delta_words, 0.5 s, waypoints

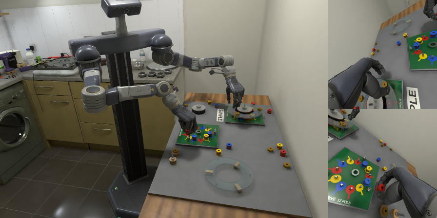R 77 602 941, 0 100 0, 92 0 -39, 15, tips 16 32 123, 23 61 125, 7 63 124, -10 41 58, -21 40 52. L 341 573 1142, 0 100 0, -30 0 95, 44, tips 15 -17 124, 24 -76 125, 6 -76 125, -10 -41 66, -22 -39 59. Base. Camera 707, -3 45 89, 100 6 0

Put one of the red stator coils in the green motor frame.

R right 4 down 30 away 80 ccw 1 close 15t501514496i499493498m500493497r499501499l500502498 L right 99 down 10 away 100 tipaway 0 close 1t500499500i500500500m500500500l500500500 B500500500
